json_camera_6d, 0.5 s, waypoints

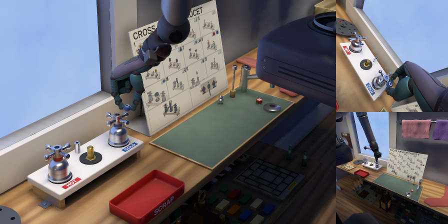R -104 -18 1271, -1 89 46, -97 -12 20, 7, tips 16 31 124, 16 60 126, 6 45 63, -10 43 56, -22 42 51. Base. Camera 734, 1 -88 -47
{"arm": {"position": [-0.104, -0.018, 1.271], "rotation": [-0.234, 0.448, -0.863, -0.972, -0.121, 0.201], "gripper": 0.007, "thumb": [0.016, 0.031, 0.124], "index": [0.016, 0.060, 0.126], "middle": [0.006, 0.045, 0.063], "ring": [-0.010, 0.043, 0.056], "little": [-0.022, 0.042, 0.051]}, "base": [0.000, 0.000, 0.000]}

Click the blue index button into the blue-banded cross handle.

{"arm": {"position": [-0.128, -0.014, 1.265], "rotation": [-0.219, 0.449, -0.866, -0.976, -0.114, 0.187], "gripper": 0.000, "thumb": [0.017, 0.042, 0.120], "index": [0.017, 0.048, 0.122], "middle": [0.006, 0.045, 0.062], "ring": [-0.010, 0.043, 0.056], "little": [-0.022, 0.042, 0.051]}, "base": [0.000, 0.000, 0.000]}
